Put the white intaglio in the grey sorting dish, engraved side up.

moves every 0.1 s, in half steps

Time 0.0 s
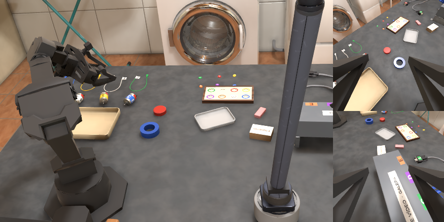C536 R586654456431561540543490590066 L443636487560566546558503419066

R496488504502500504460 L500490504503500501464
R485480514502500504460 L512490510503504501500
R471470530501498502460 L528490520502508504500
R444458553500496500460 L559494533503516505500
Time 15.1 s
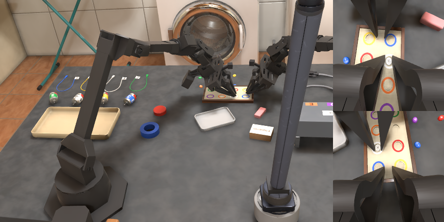C536 R542689521447584512516497599012 L532688520553585493491497400011

L487530478513508509500
L481544471507508510500
L478556469502508513500
L477558467496508513500
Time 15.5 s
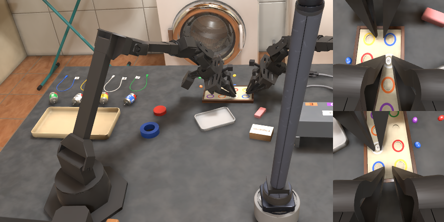C536 R542689521447584512516497599012 L532688520553585499491505401011

L478558469491506513497
L479558477482504513500
L481554485475502513500
L487540491470500511500
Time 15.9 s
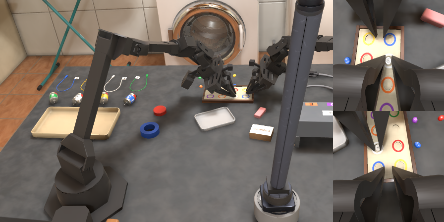C536 R542689521447584512516497599012 L532688520553585495490500400010

L492528497468498507503
L496518500468498507500
L497512504471498505500
L497510504479500504500
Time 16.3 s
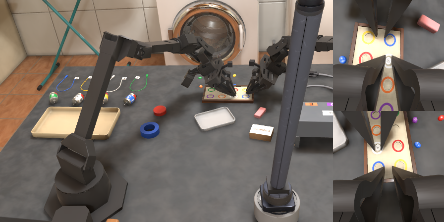C536 R542689521447584512516497599012 L532688520552584482491484402011

L497510504488500504503
hold
hold
hold
hold
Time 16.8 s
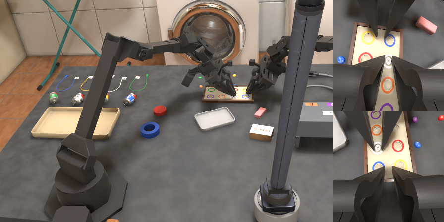C536 R542689521447584512516497599012 L532688520551583479491481402012

L499502503509500500503
L501494502517500498503
L503484501525502496497
L504476500530504496500
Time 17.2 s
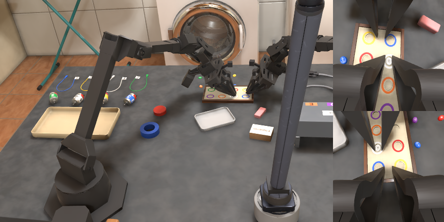C536 R542689521447584512516497599012 L532688520552584485491488401011

L505474497523504497500
hold
hold
hold
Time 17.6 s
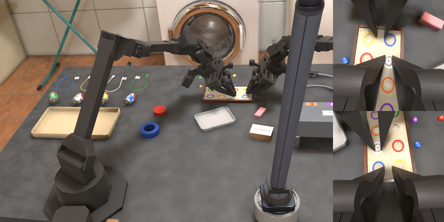C536 R542689521447584512516497599012 L532688520552585490491494401011

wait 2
L506486499503502496497
L504496500499500498500
L504500500
hold
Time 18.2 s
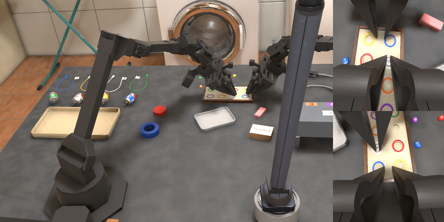C536 R542689521447584512516497599012 L532688520553584490491493401005

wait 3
L507476505505500497500
L511456508508500494500
L511450508
hold
hold
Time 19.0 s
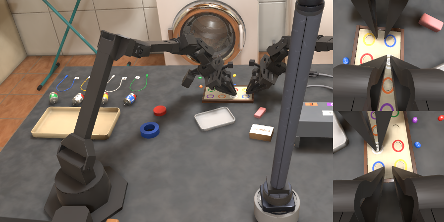C536 R542689521447584512516497599012 L532687520553584490491494401005

hold
L511450508507500492500
L511450508507500492509
L511452508
L508454507508500494500
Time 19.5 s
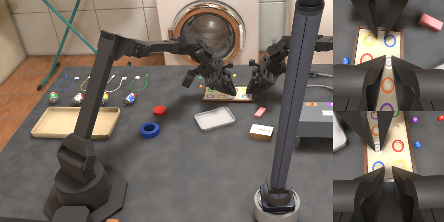C536 R542689521447584512516497599012 L532687520553584490491493401014

L506458504506500495500
L503472501504500496500
L501492497502500499500
L501500497500500500500
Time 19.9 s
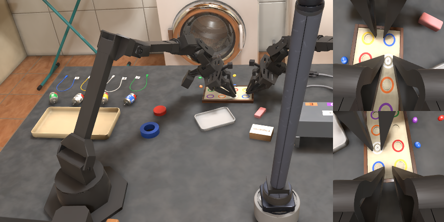C536 R542689521447584512516497599012 L532688520552584489491493401014

L501500497
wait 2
L504498503500502500496
L505496506503502501500
L505496506
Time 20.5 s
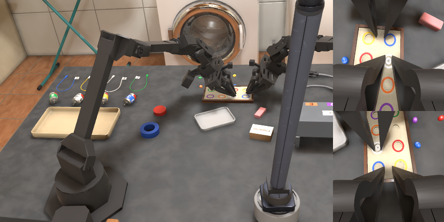C536 R542689521447584512516497599012 L532688520552585489491493401010

L505496506
hold
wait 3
L498510496508502503500
L493524486513504504500
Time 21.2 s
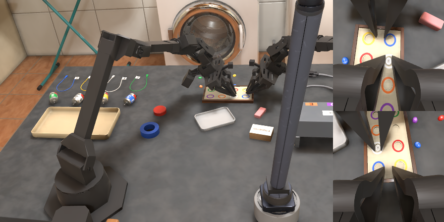C536 R542689521447584512516497599012 L532688520552585490490494401010

L485542479515506508500
L478558471512506510500
L478560471506506513500
L478560471497506513500
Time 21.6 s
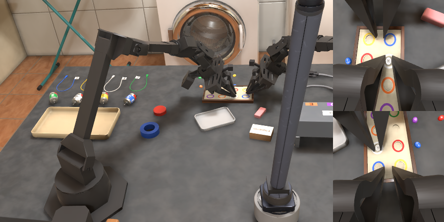C536 R542689521447584512516497599012 L532688520553585499490504401011

L480558479487504513500
L485554488477502512500
L489542492470500511500
L495526498468498507500
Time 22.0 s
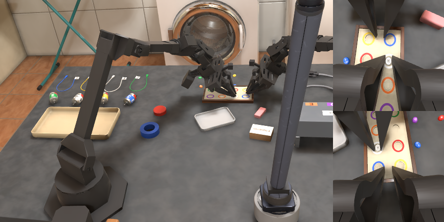C536 R542689521447584512516497599012 L532688520552585491490496401011

L496518502470498506500
L497510504472498503500
L498510505479498504500
hold
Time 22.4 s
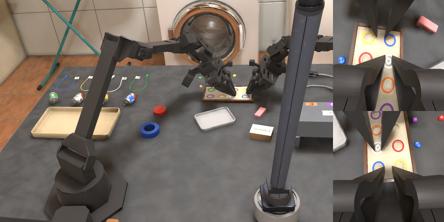C536 R542689521447584512516497599012 L532688520552583480491482402011

hold
hold
L497512504501500502497
L497512504502500504500
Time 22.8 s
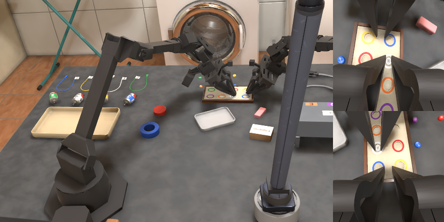C536 R542689521447584512516497599012 L532688520551583479491481402007

L497512504502500504497
hold
L496512502502500504503
hold
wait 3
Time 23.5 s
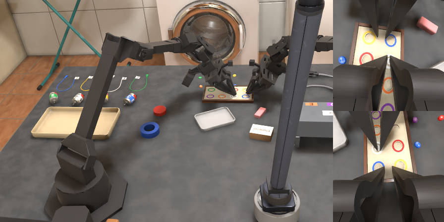C536 R542689521447584512516497599012 L532688520551583479491481402004

L504482500508502498510
L512458501516502496500
L512452501521502494500
L512450501525502492500
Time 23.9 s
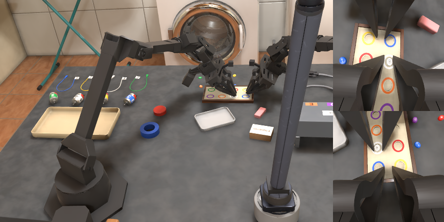C536 R542689521447584512516497599012 L532687520551584483491486401014

L512450501523502493500
L510454502521502492500
L510458502517502494500
hold
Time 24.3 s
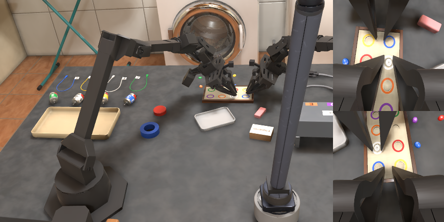C536 R542689521447584512516497599012 L532687520552585489491493401014

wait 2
L505474506504500496500
L501488506503500496500
L499492507501498497500
L499494507
L497498508500498500500
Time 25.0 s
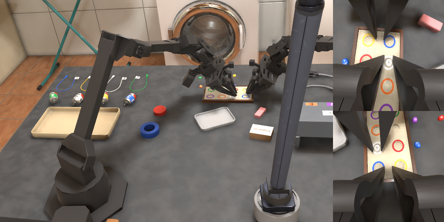C536 R542689521447584512516497599012 L532687520552585489491493401014

L496500506
hold
L496500506
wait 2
L496488506504500498497
L496478509504500496500
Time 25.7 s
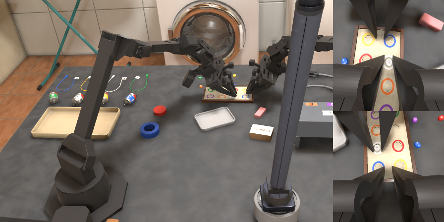C536 R542689521447584512516497599012 L532688520552585489491493401013

L495476507506500495500
hold
hold
hold
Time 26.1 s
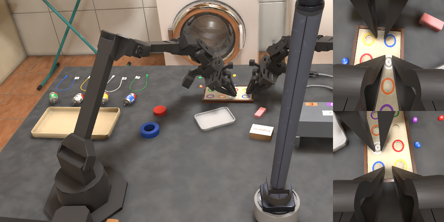C536 R542689521447584512516497599012 L532688520553584490491494401011

hold
L497474508504500498500
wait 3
L503470505510502497500
L506468504514502497500
L503484496517504498500
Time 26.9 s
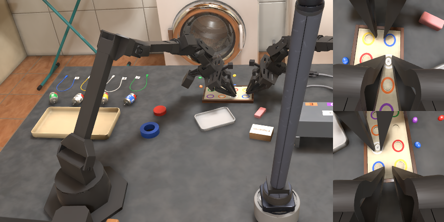C536 R542689521447584512516497599012 L532688520552585492491496401011

L497504490517504503497
L488528481516506505500
L480550474514508511495
L478556473508508512503
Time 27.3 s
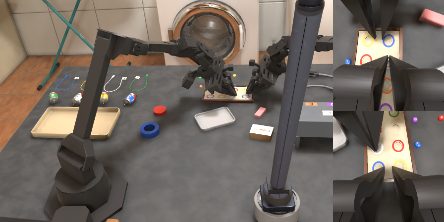C536 R542689521447584512516497599012 L532688519553585500490506401002

hold
hold
L477558471
hold
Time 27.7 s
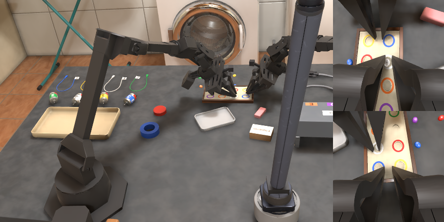C536 R542689521447584512516497599012 L532688519553585502489509401010

L478558475493504513500
hold
hold
L487526484496502506503
L498498492501500502500
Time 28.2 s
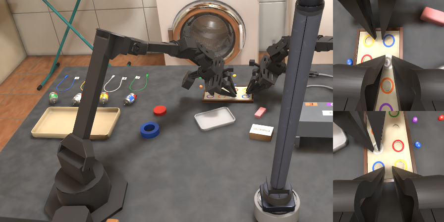C536 R542689521447584512516497599012 L532688519553585502489510401011

L504472504505498497500
L508450516508496494500
L508444521
L506444521
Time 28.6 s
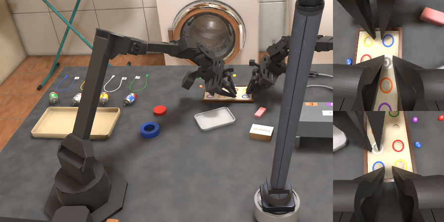C536 R542689521447584512516497599012 L532687519553585503490510401013

L506460521505498493500
L505476518504498494500
L505482518
L505486515504500496500
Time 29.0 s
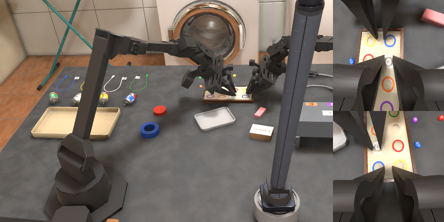C536 R542689521447584512516497599012 L532687520553585503491509401013

L504486513
hold
hold
hold
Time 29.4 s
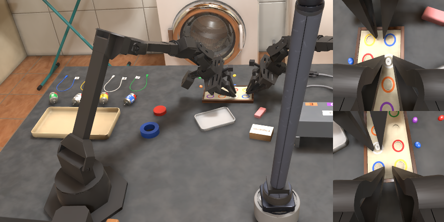C536 R542689521447584512516497599012 L532687520553585503490509401013

L505488515503498496500
L504494516498496496500
L502496517
L500498513496496497500
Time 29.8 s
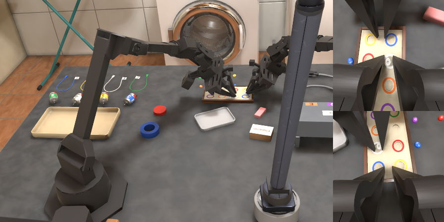C536 R542689521447584512516497599012 L532688520554584502491508401014

hold
hold
L500500509501500502496
L498502505
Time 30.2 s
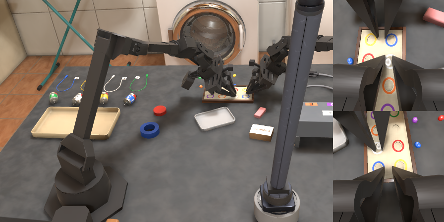C536 R542689521447584512516497599012 L532688520554584501491507401011

L498504505501502502497
hold
L497504504501500502497
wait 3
L504484504504500498500
L510466506505500497500
L510450511504500496500
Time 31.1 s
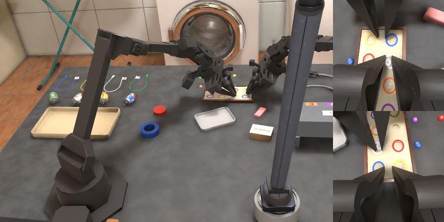C536 R542689521447584512516497599012 L532688520553585501491507401010

L509438513505500493500
L508430516505498493500
L507428519504498491500
hold
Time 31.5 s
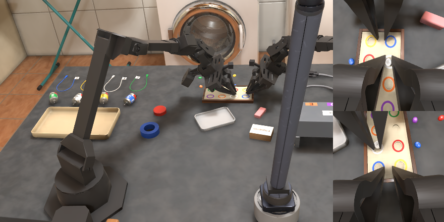C536 R542689521447584512516497599012 L532686520553585499490505401010

hold
hold
hold
R511540477494496492500 L496444496505498493500
R504506485498498496500 L481444471504500491500
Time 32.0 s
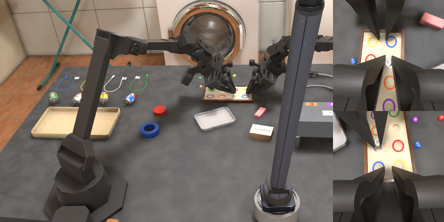C536 R542689521447584512516497599012 L532685520553585498490504401010

R496472496503498501500 L460442442503500492500
R489440505507500505500 L446444420500500491500
R492420511508500507500 L438450408498500492500
R501402515509502509500 L439460405498500492500
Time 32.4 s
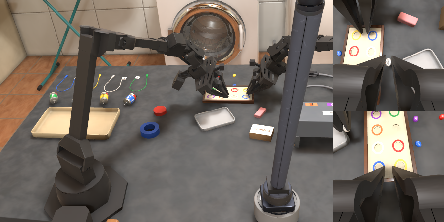C536 R543689520448585511516497599012 L523681508554584496490502401010

R521380510509502509500 L444478416499498494500
R547366503508502507500 L454494431499498494500
R573370494505502506500 L469512451498500496500
R591378490 L481524467497500499500
